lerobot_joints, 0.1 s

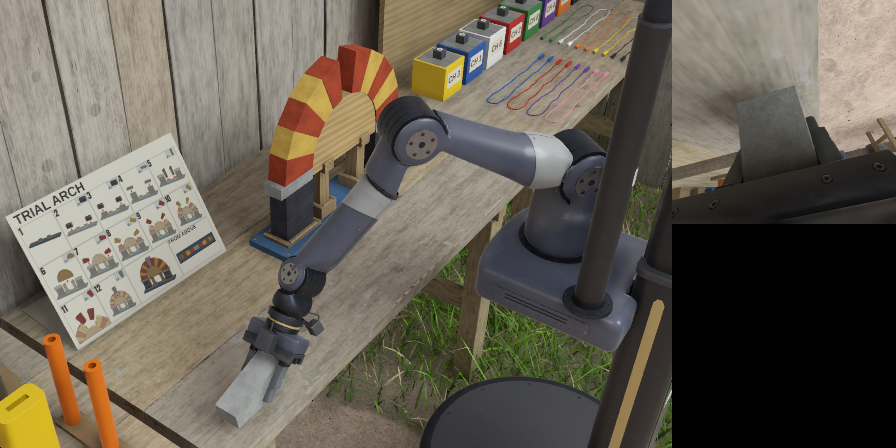R joints -53 73 66 73 23 -101, 383 573 47, 0 63 -77, -100 0 0, 50. Torso joints 528. Base. Camera -348 1350 1197, 47 -66 -59, -81 -59 1
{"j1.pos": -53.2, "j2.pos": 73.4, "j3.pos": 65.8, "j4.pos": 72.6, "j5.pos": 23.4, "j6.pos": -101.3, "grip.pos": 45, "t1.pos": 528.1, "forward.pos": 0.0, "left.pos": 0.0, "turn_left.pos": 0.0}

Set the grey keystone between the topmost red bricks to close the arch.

{"j1.pos": -50.9, "j2.pos": 66.6, "j3.pos": 70.6, "j4.pos": 63.6, "j5.pos": 25.3, "j6.pos": -94.1, "grip.pos": 37, "t1.pos": 528.4, "forward.pos": 0.3, "left.pos": 0.2, "turn_left.pos": 0.0}
